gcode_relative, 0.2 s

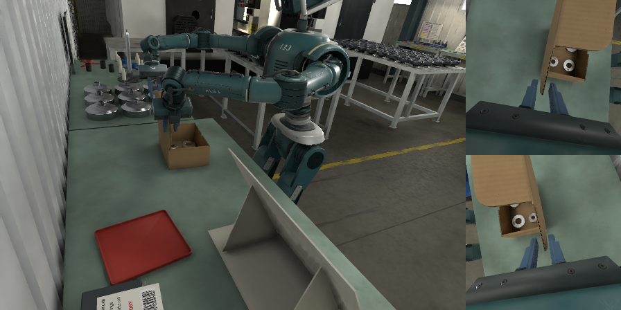R 569 -151 1046, -2 49 -87, 100 1 -1, 22. L 565 173 1046, -1 -48 -88, -100 -1 1, 23. Base. Camera 710 1050 1454, -34 -80 -49, -93 34 9

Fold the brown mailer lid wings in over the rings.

T1 G91 G1 X-0.2 Y5.4 Z-9.1 A0.0 B0.0 C0.0 S0.0
T2 G91 G1 X-0.4 Y-5.6 Z-8.6 A0.0 B0.0 C0.0 S0.4
